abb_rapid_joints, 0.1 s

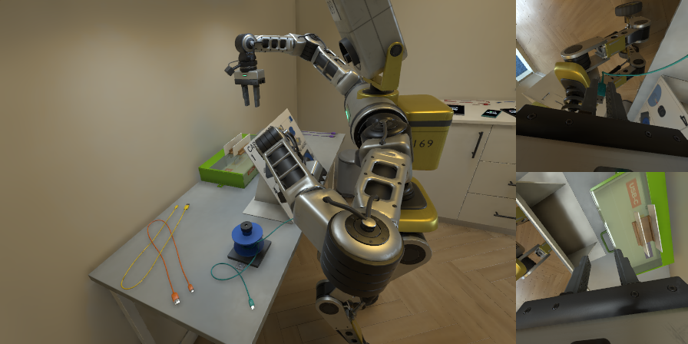R joints 131 38 -111 88 -59 97 -20, 451 -200 327, 0 0 -100, 91 -41 0, 40. L joints 76 77 -69 140 -53 96 135, 185 212 184, -48 -25 -84, 84 -41 -36, 14. Torso joints 383. Base. Camera 184 752 575, 24 -84 -49, -97 -22 -10
T_ROB_R: MoveAbsJ [131.0,38.3,-111.4,88.3,-59.0,96.8,-20.1], vmax, fine, tool0;
T_ROB_R: g_MoveTo 39.6;
T_ROB_L: MoveAbsJ [75.5,77.0,-68.7,139.7,-53.5,96.0,135.1], vmax, fine, tool0;
T_ROB_L: g_MoveTo 14.5;
Set_torso [382.7];
Set_base [0.0,0.0,0.0];

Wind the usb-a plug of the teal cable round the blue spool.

T_ROB_R: MoveAbsJ [130.9,38.3,-111.4,88.3,-59.0,96.8,-20.1], vmax, fine, tool0;
T_ROB_L: MoveAbsJ [80.2,64.4,-69.6,136.5,-59.7,96.0,144.6], vmax, fine, tool0;
T_ROB_L: g_MoveTo 0.0;
